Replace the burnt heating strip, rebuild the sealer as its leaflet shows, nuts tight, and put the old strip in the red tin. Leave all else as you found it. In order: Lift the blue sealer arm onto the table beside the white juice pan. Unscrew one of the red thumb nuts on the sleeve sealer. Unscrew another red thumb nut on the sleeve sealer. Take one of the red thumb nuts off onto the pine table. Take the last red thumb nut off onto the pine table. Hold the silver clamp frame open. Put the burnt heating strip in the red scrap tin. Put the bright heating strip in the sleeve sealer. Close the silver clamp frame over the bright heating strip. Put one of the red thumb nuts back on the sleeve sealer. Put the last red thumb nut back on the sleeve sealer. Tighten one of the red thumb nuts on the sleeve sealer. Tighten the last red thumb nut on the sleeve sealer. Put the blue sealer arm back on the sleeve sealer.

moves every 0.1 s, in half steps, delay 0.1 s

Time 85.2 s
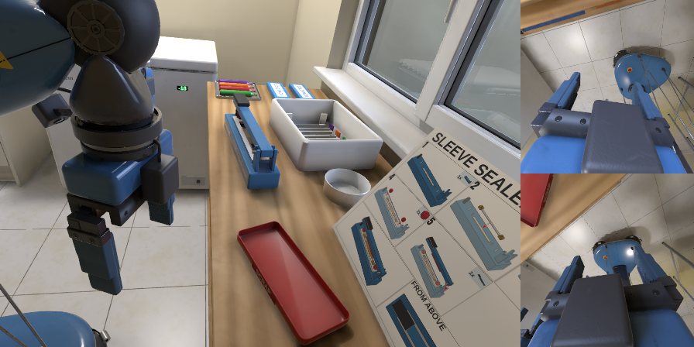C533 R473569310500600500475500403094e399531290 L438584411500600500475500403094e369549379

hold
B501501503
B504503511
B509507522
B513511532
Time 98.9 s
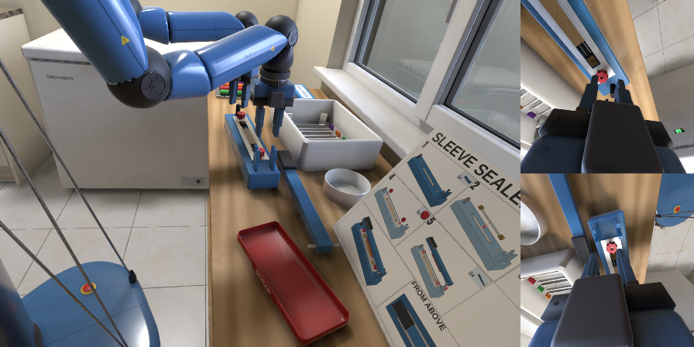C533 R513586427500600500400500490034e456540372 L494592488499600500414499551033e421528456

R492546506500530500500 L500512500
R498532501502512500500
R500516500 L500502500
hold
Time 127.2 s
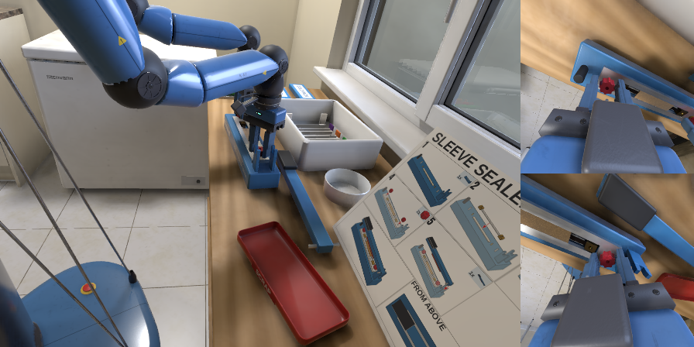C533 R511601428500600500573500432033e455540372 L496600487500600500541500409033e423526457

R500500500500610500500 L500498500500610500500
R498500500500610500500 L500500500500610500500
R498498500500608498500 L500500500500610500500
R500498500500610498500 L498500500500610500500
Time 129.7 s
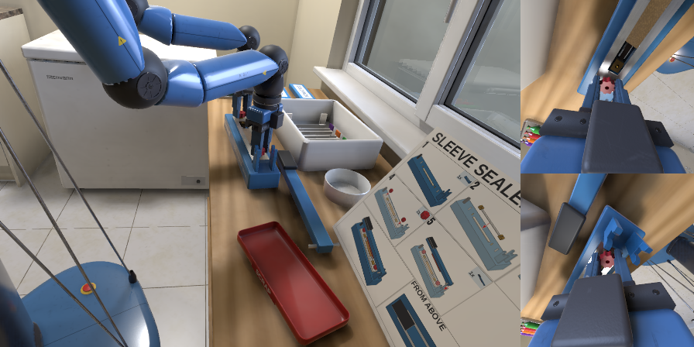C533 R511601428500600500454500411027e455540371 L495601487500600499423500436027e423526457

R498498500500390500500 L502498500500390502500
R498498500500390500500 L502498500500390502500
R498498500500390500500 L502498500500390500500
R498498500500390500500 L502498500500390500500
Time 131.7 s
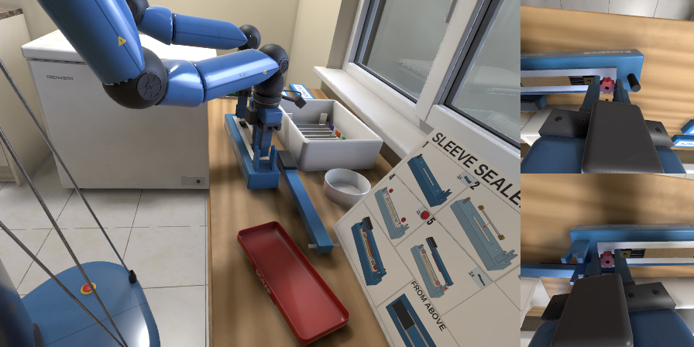C533 R511600428500600500454500589027e455540371 L496600487500600500491500600027e423526457

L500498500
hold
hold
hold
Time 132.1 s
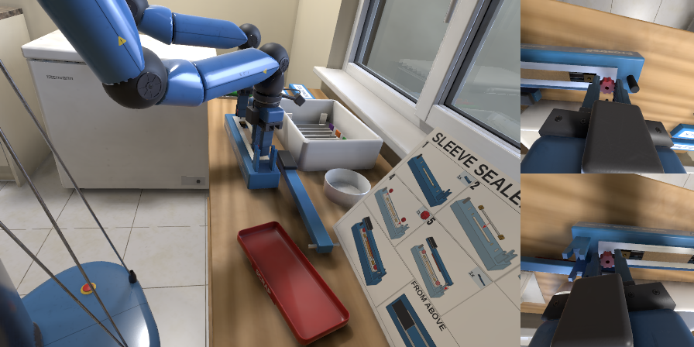C533 R511599428500600500450500586027e455540371 L496599487500600500486500599027e423526457

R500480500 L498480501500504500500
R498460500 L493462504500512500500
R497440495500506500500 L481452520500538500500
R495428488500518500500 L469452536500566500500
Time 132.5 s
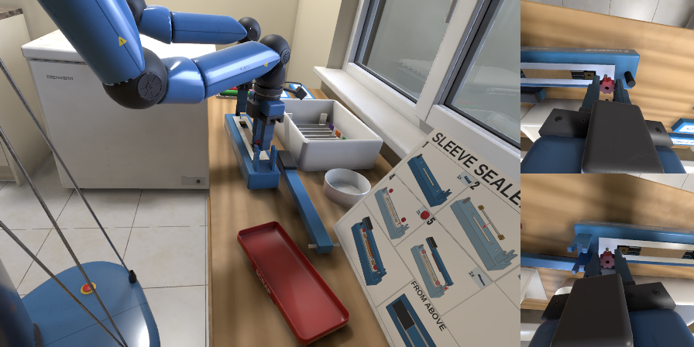C533 R511594428500600500450500587027e455540371 L495594488500600500494500600028e422527457

R488444474500544500500 L458470547500588500500
R481470460498572500500 L454492555500602502500
R477488449498590500500 L451516556500606502500
R477496443500598502500 L451536556500606500500
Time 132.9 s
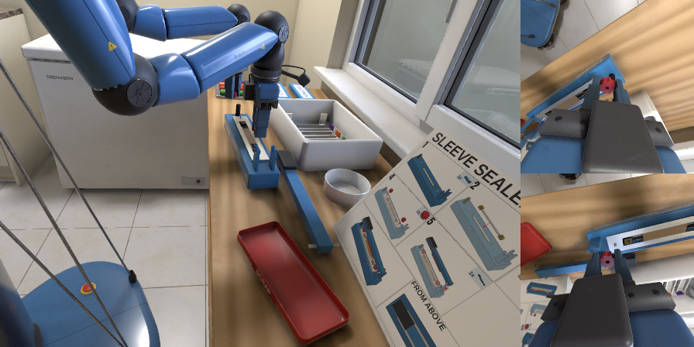C533 R508583422501600500489500599027e452542368 L486589500500600500559500581027e416530460

R475508440500602502500 L457560549500594500500
R473518440500606500500 L466580539500576500500
R473544440500608500500 L480590524500548498500
R475570440500606500500 L494586509502520499500
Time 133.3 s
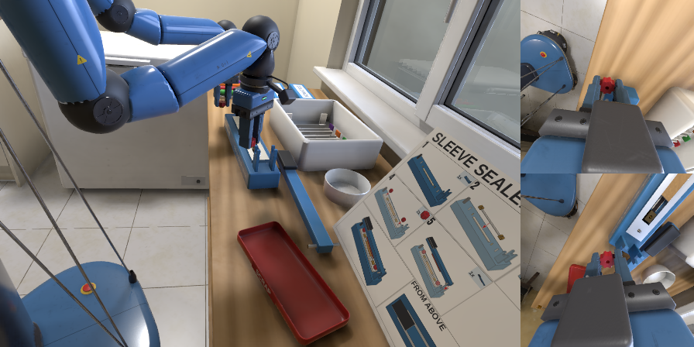C533 R502586409501600500563499578027e445546359 L477604509499600499596501529027e413531464

R479584450500588500500 L500566502
R485588461500568500500 L500544498
R491586477500540500500 L500522498
R496582491500514500500
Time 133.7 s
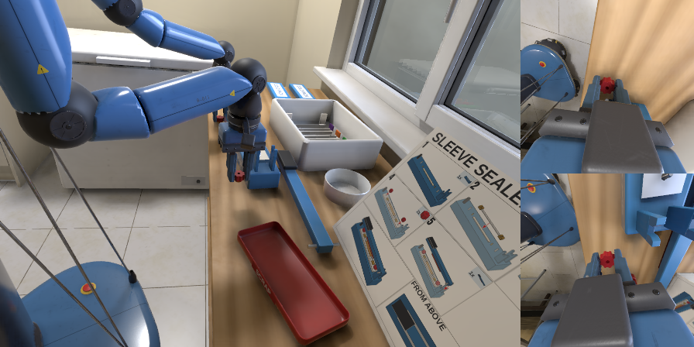C533 R498605399500600500596500528027e436549350 L476617510500600500597500525027e416527467

R498562500
R500540500
R500520500
R500506500
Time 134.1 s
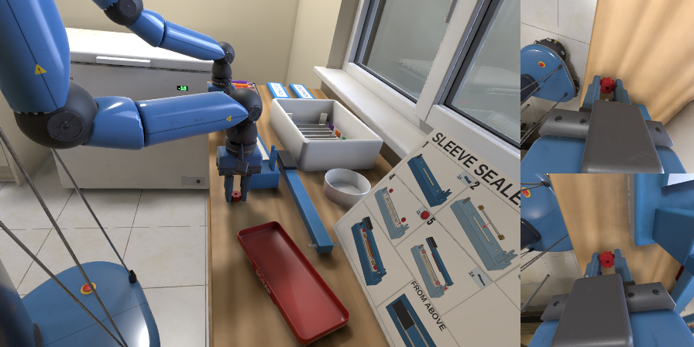C533 R498617398500600500597500526027e435549350 L477617510500600500597500525027e417526468

hold
hold
R500500500500500500517 L500500500500500500517
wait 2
L500500500
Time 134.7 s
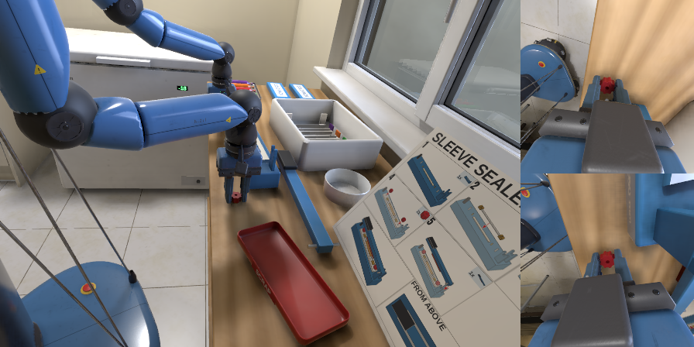C533 R498617398500600500597500526032e435549350 L477617510500600500597500525027e417526468

hold
hold
L500492500
L500472500
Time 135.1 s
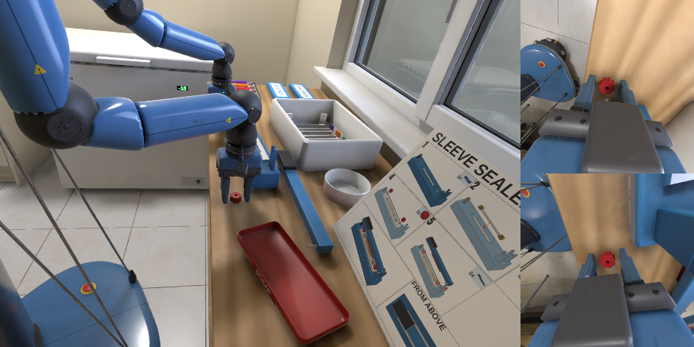C533 R498617398500600500597500526044e435549350 L477618510500600500597500525044e417526468

L500452500
L500432500
L501420496500500500520
L505418487
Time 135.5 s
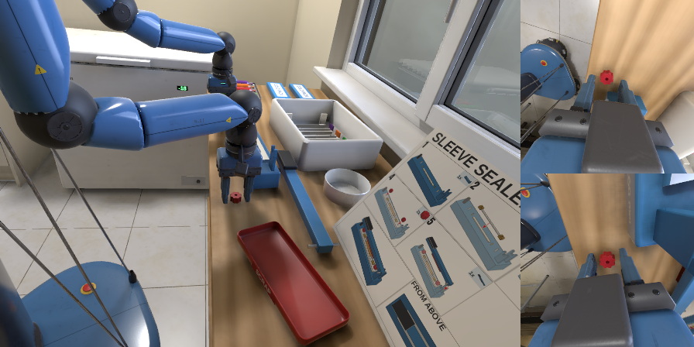C533 R498617398500600500597500526044e435549350 L477608510500600500597500525044e413530465

L515426471
L528444445
L539464423
L546484412
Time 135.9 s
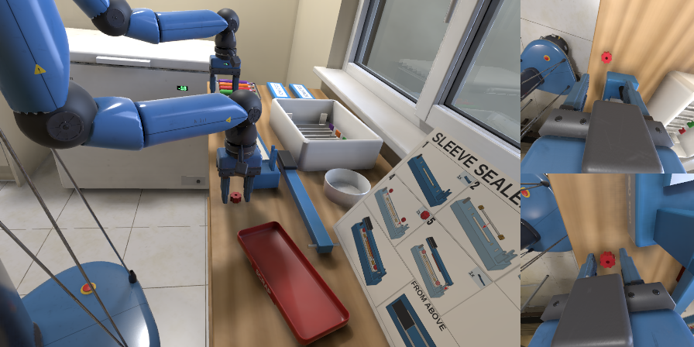C533 R498617398500600500597500526044e435549350 L480592503501600500597499525064e412533461

L547496410
L547500410
L547500409498500500500
L547498409
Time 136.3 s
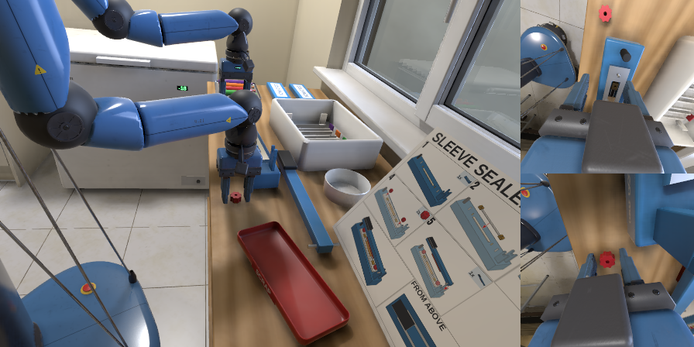C533 R498617398500600500597500526044e435549350 L490590484500600500597500525064e416532453

L546500412
L541508417
L536518430
L524536454
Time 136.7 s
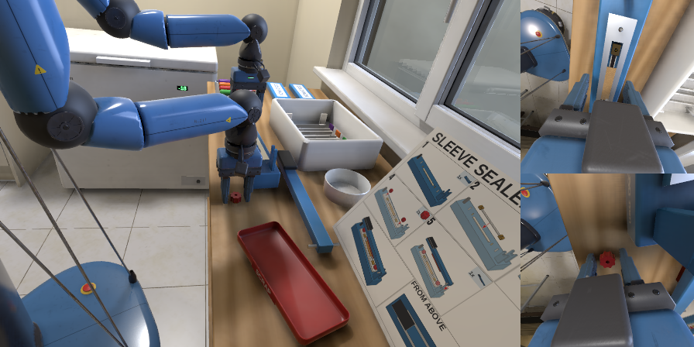C533 R498617398500600500597500526044e435549350 L500591464500600500597500525064e422530446

L512542478
L502530492
L500516498
hold
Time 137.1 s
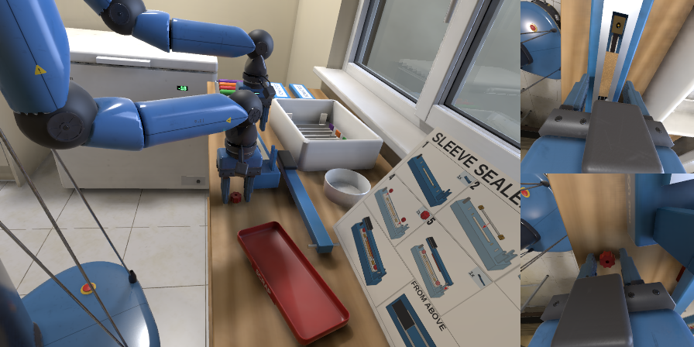C533 R498617398500600500597500526044e435549350 L503598458500600500597500525064e426527444

hold
hold
hold
L498512501
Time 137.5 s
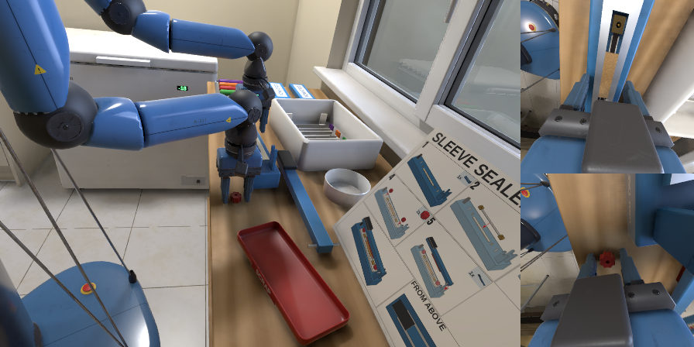C533 R498617398500600500597500526044e435549350 L503599458500600500597500525064e426527444

L498524501
L500524500
L500518500
L500510500
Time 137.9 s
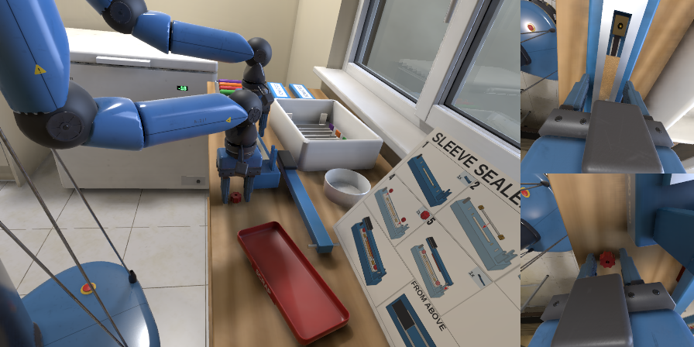C533 R498617398500600500597500526044e435549350 L503603458500600499597500525064e427526444

hold
hold
hold
L498500500500500500460
L498500500500500500460
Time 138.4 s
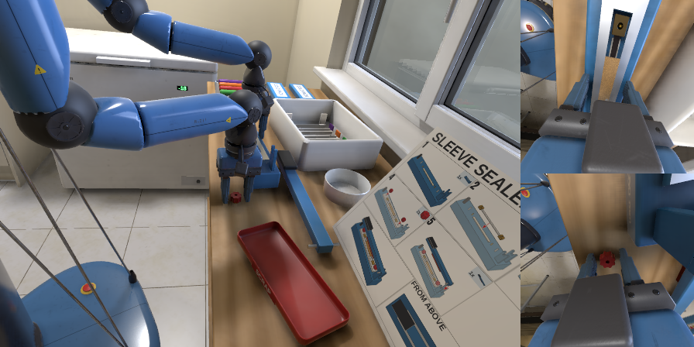C533 R498617398500600500597500526044e435549350 L503604458500600500597500525064e427526444

L500500500500500500460
hold
hold
hold
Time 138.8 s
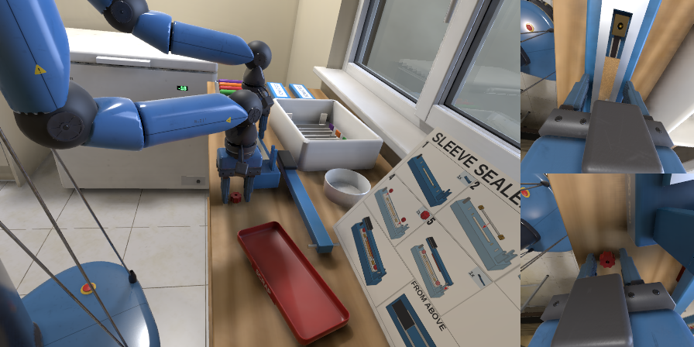C533 R498617398500600500597500526044e435549350 L503605458500600500597500525064e427526444

L498498500500500500460
L498500500500500500460
L500500500500500500490
L500500500500500500490
R500488500 L500494500500500500490
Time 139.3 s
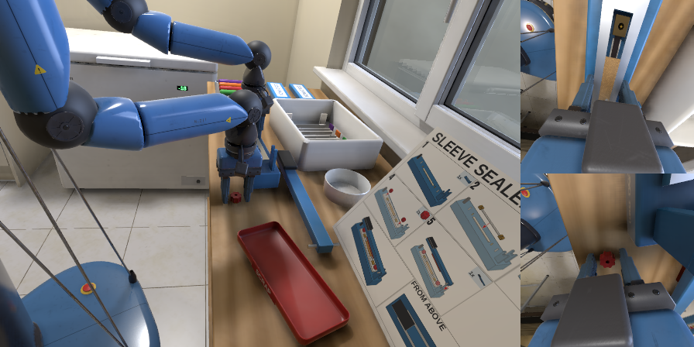C533 R498617398500600500597500526044e435549350 L503605458500600500597500525048e427526444

R500470500 L500482500
R500450500 L502468500
R498430500 L500458500
R498420500 L492448506
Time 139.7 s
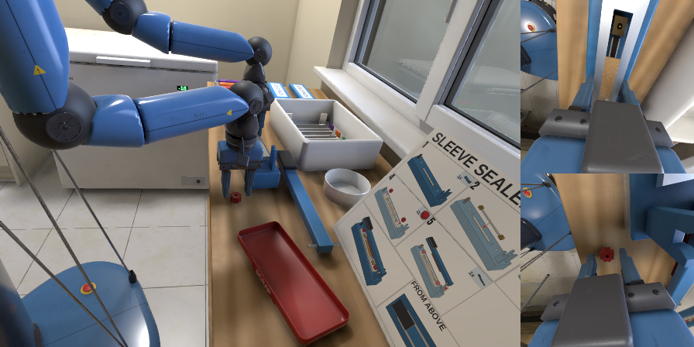C533 R498611398500600500597500526044e435549349 L503601458500600499597500525048e426527444

R500420502 L482442522
R503420515500500500486 L468454546
R509424537 L455476567
R516440560 L444494579
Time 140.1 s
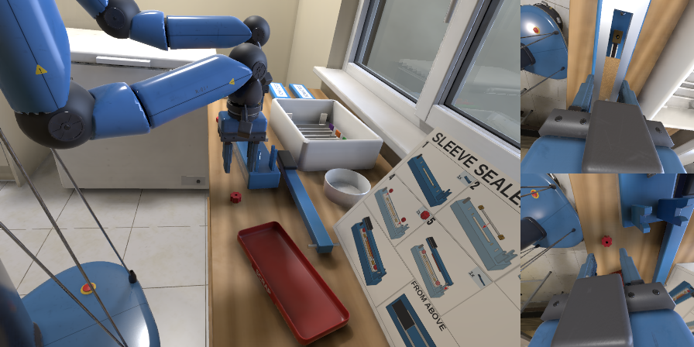C533 R498594399501600501597499526044e436548351 L500590463501600500597500525048e421530445

R523464582 L441500582
R526484595 L443504583
R526496597 L445508581502500500500
R525512591 L450518568
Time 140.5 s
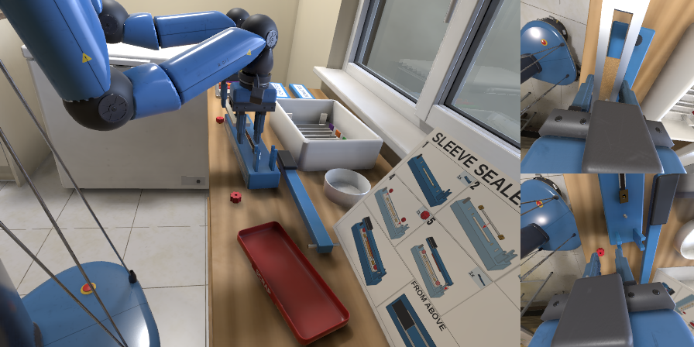C533 R503585416500600500597500526030e447545362 L487590481501600499597500525048e413535451

R523530584 L463528551
R517546566 L476526529
R511556540 L491512512
R506550516
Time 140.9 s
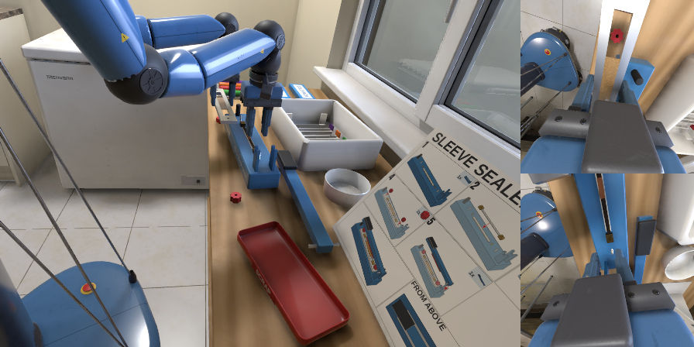C533 R508591434500600499597500526030e455539375 L479595493500600500597500525048e408537455

R503532503
R500514498
L499498498
hold
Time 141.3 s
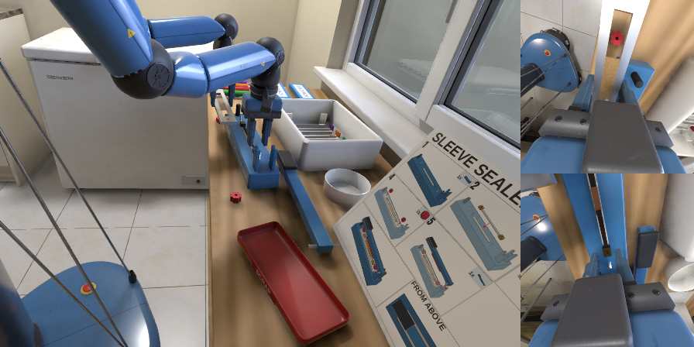C533 R509598436500600500597500526030e456538376 L479595493500600500597500525048e408536455

R500500500
hold
R500508500
R498518500
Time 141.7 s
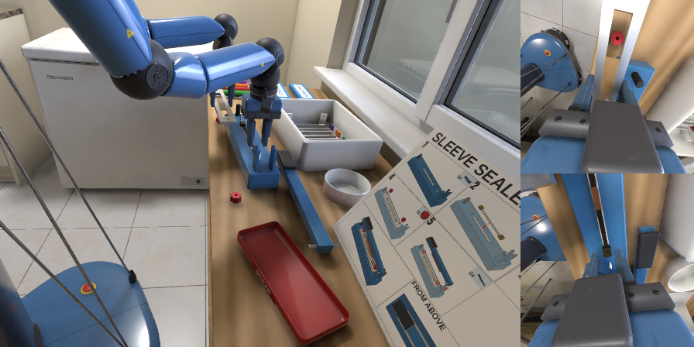C533 R509598437500600500597500526030e456538376 L479596493500600500597500525048e408537455

R498524500
R498524500
R500518500
hold
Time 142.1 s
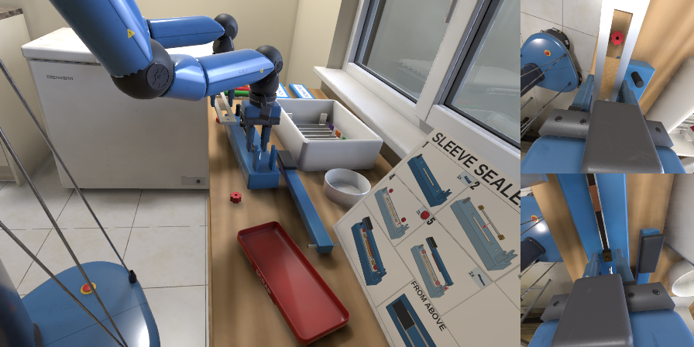C533 R509603437500600500597500526030e456538376 L479596493500600500597500525048e408537455

hold
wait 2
R499500498500500500470
hold
R500498500
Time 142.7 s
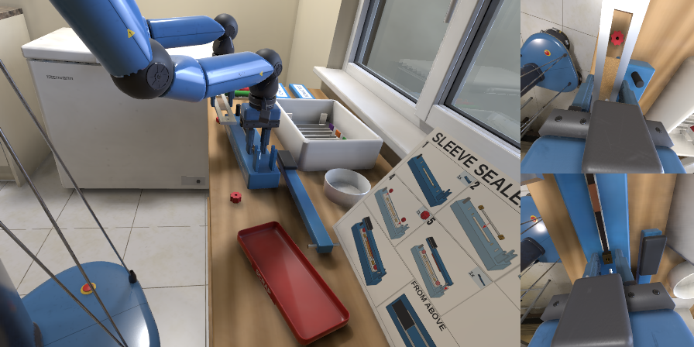C533 R509604436500600500597500526030e456538376 L479596493500600500597500525048e408537455

hold
hold
hold
hold
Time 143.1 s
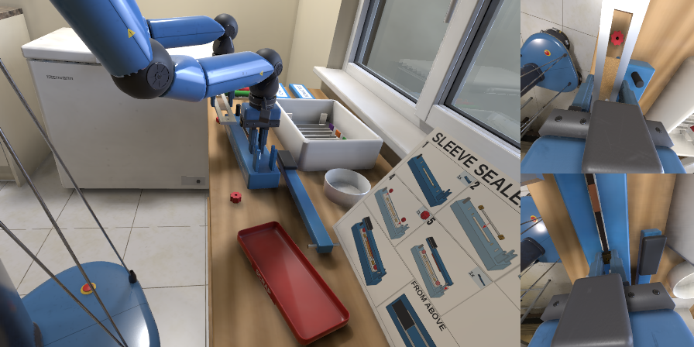C533 R509604437500600500597500526015e456538376 L479596493500600500597500525048e408537455

R498490500
R498480500
R500468498
R502456492
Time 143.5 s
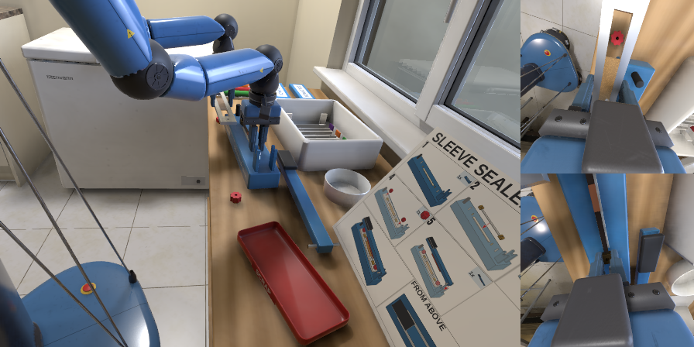C533 R509601437500600500597500526015e456538376 L479596493500600500597500525048e408537455

R505444479
R509436461500498500500
R512440441
R516452426498496501500
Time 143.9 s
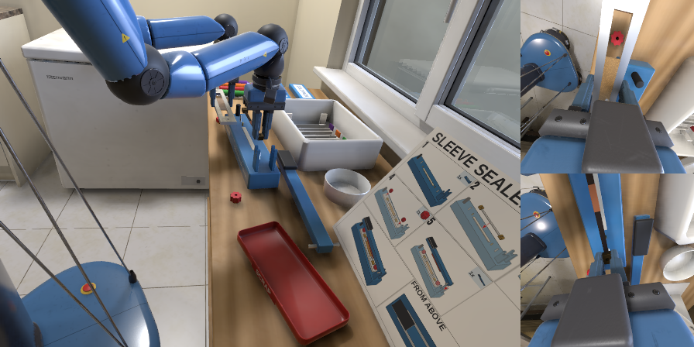C533 R510589430501600501596499527015e455539373 L479596493500600500597500525048e408537455

R518472418498494501500
R520490416
R520498416500496500500
R520498418500494500500
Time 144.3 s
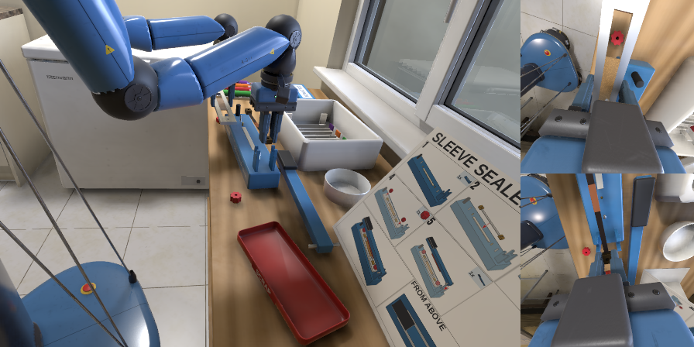C533 R515584413500600500596500529015e454542365 L479596493500600500597500525048e408537455

R518500418500494500500
R518500416500496500500
R518498418498496500500
R518500418498496500500
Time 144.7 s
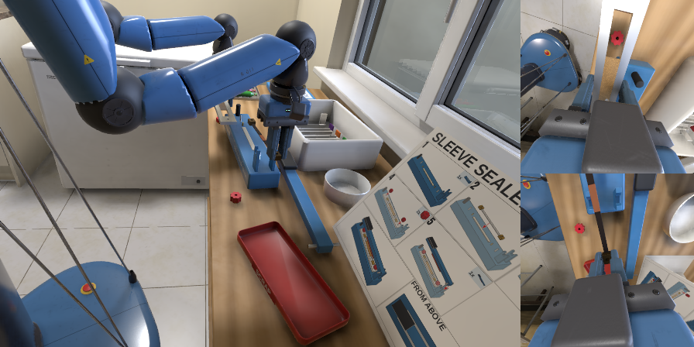C533 R519584394500600500594500533015e451545357 L479596493500600500597500525048e408537455

R520500418500496500500
R520500418500496500500
R520498418498496500500
R518498418498494500500
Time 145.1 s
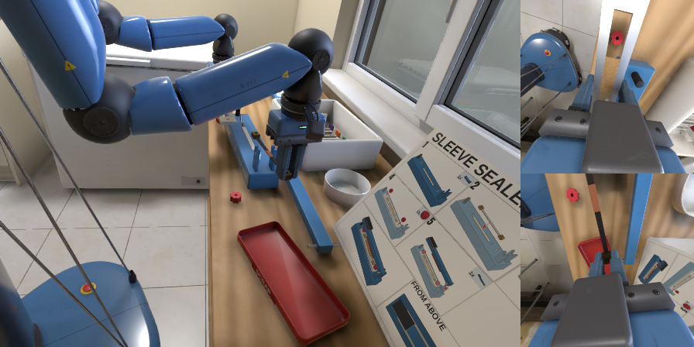C533 R523584376500600500593500536015e450546352 L479596493500600500597500525048e408537455

R518498416
R520500416500496500500
R520502418500494500500
R520506418
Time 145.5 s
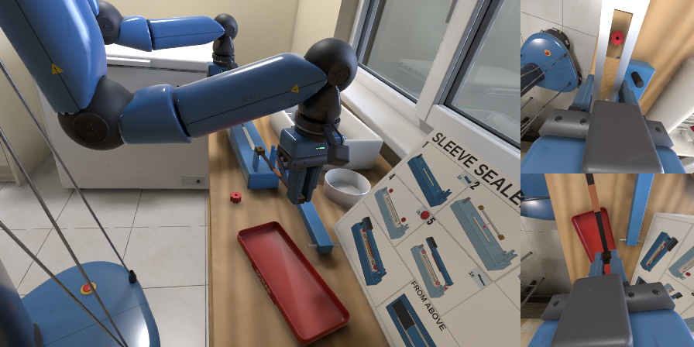C533 R527584358500600500592500540015e451546347 L479596493500600500597500525048e408537455

R520522418498496500500
R518540418498494500500
R518554418
R519564420500496498500
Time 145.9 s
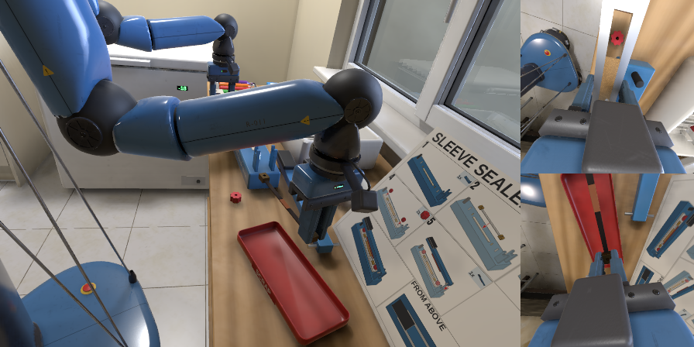C533 R532590340499600500590501544015e453545343 L479596493500600500597500525048e408537455

R517568432500496498500
R513566448
R506554468498498500500
R501540486
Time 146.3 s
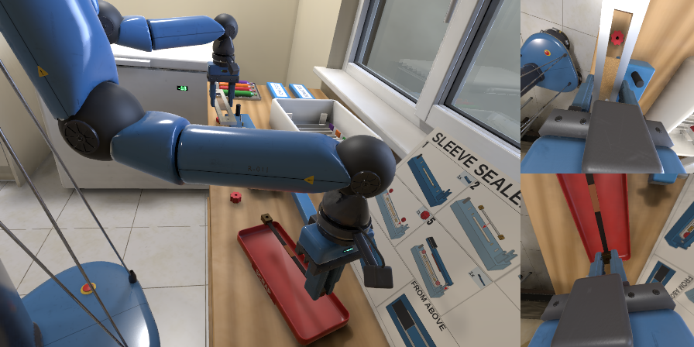C533 R535605326500600500589500545015e456544339 L479595493500600500597500525048e408537455

R501526496
R500514500
hold
hold
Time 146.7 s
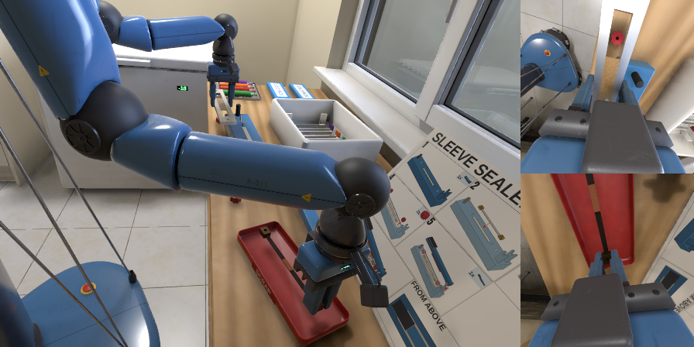C533 R535610325500600499589500546015e457544338 L479596493500600500597500525048e408537455

hold
R501506502
R503514503
R504518501
R502522500
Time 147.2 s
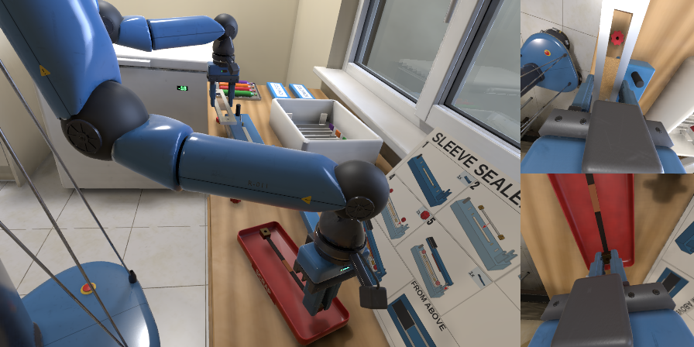C533 R535612325500600499589500546015e457544338 L479596493500600500597500525048e408537455

R498522500
R498520500
hold
hold
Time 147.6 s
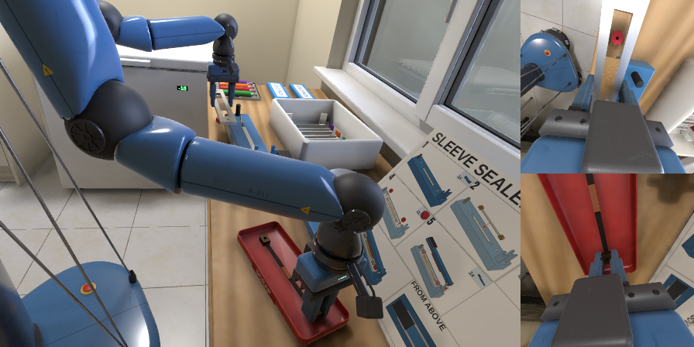C533 R536617326500600500589500546015e458544338 L479596493500600500597500525048e408537455

hold
R500502500500500500515
hold
hold
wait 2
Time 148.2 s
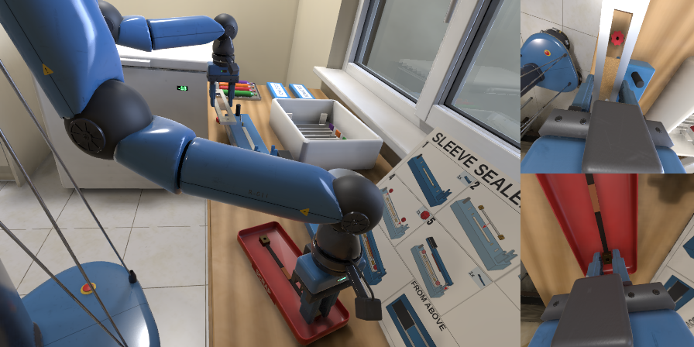C533 R536617326500600500589500546028e458544338 L479596493500600500597500525048e408537455

hold
R499486498500502500500
R498466493500506500500
R496454472500522500496
